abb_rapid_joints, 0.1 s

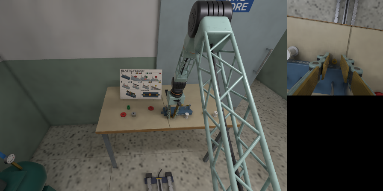R joints 6 56 102 0 23 -7, 809 -86 830, -1 0 -100, -1 100 0, 34. Torso joints 229. Camera 66 205 1670, 78 -5 -63, -6 -100 0
MoveAbsJ [6.3,55.8,101.6,0.0,22.9,-6.7], vmax, fine, tool0;
g_MoveTo 34.2;
Set_torso [229.5];

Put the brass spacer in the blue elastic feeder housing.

MoveAbsJ [6.3,56.1,101.8,0.1,22.1,-6.8], vmax, fine, tool0;
